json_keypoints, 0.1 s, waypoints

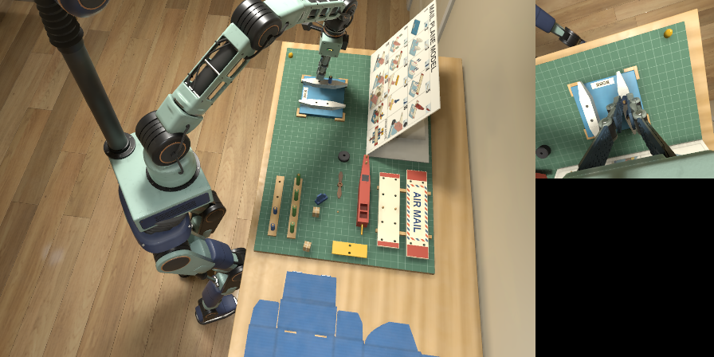R 594 167 948, -10 7 -99, 56 83 0, 11. Base. Camera -35 -756 2176, 21 45 -87, 90 -44 -1
{"arm": {"points": [605.7, 158.6, 1067.5, 585.2, 153.7, 948.4, 602.4, 179.3, 948.3]}, "base": [0.0, 0.0, 0.000]}

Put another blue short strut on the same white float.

{"arm": {"points": [605.4, 158.1, 1065.6, 586.3, 154.4, 946.4, 601.9, 177.8, 946.4]}, "base": [-0.2, -0.1, 0.000]}
